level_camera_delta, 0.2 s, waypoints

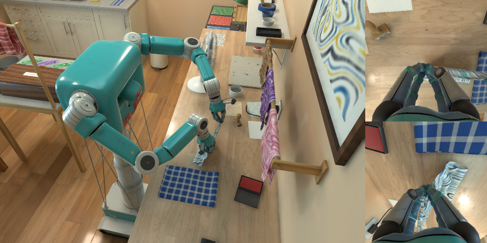R 131 991 837, 32 95 4, -51 13 85, 3, tips 0 -5 126, 6 0 127, 0 11 123, -9 0 124. L 200 953 1018, 29 95 -13, 52 -27 -81, 0, tips 0 5 125, 6 0 124, 0 -8 125, -5 0 122. Base. Camera 2011, 0 69 73, 100 1 0

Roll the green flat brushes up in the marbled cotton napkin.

R510504499500501496497t500518489i476500485m500482489r520500487 L511505499499500496500t500483489i480500486m500521486r516500489 B500500500
